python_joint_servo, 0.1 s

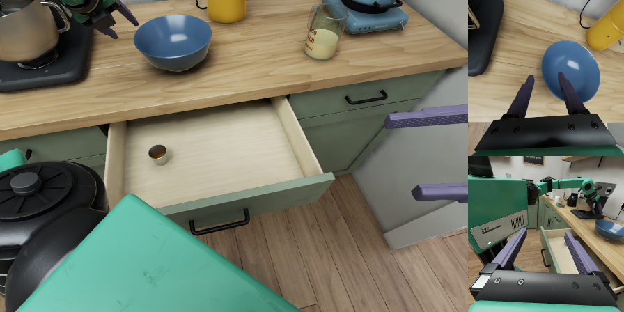R joints 45 44 -32 97 -40 93 -67, 330 -51 1157, -49 85 -18, 87 50 0, 80. L joints 68 107 -60 90 -97 59 48, 444 569 1062, 57 35 -75, 76 -56 32, 50. Torso joints 746. Camera 112 39 1364, 45 29 -84, 54 -84 0
right.servo_j([0.780, 0.764, -0.566, 1.697, -0.704, 1.629, -1.175])
right.gripper.move(0.080)
left.servo_j([1.191, 1.863, -1.048, 1.572, -1.690, 1.028, 0.846])
left.gripper.move(0.050)
torso.move(0.746)

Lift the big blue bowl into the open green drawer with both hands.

right.servo_j([0.778, 0.766, -0.565, 1.700, -0.703, 1.629, -1.175])
left.servo_j([1.165, 1.834, -1.089, 1.538, -1.711, 0.956, 0.868])
